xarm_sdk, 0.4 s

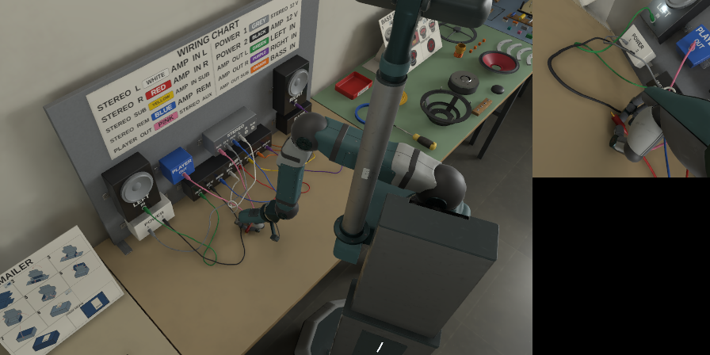R 75 526 -3, 10 13 -99, -8 99 12, 2, tips 18 34 106, 19 57 108, 7 44 71. Base. Camera -711 147 1326, 60 23 -77, 36 -93 0
arm.set_servo_cartesian([74.9, 525.9, -3.0, 173.1, 6.5, -175.9])
arm.set_gripper_position(14)
arm.move_thumb(17.6, 34.0, 105.8)
arm.move_index(18.9, 57.1, 108.3)
arm.move_middle(6.6, 43.9, 71.3)
base.move(0.0, 0.0, 0.0)

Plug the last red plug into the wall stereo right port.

arm.set_servo_cartesian([73.8, 524.8, -4.7, 174.5, -2.0, -185.5])
arm.set_gripper_position(3)
arm.move_thumb(18.1, 34.5, 105.8)
arm.move_index(18.4, 55.3, 107.8)
arm.move_middle(6.6, 43.9, 69.3)
base.move(0.1, 0.0, 0.0)
